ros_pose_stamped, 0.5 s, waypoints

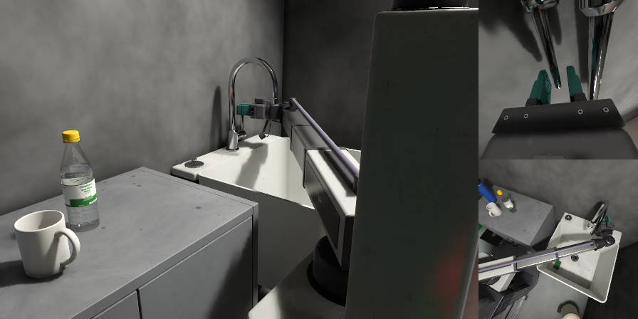R 761 -617 1011, 93 35 1, -36 93 6, 30. Base. Camera -130 559 1309, 58 -75 -33, -79 -61 -1
pose: {position: {x: 0.7614, y: -0.6170, z: 1.0113}, orientation: {x: -0.107, y: 0.694, z: 0.148, w: 0.696}}
gripper: {position: 0.0299}
base: {forward: 0.0000, left: 0.0000, turn_left: 0.000}

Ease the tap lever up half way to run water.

pose: {position: {x: 0.7612, y: -0.6173, z: 1.0115}, orientation: {x: -0.104, y: 0.692, z: 0.149, w: 0.699}}
gripper: {position: 0.0089}
base: {forward: -0.0007, left: 0.0000, turn_left: 0.000}
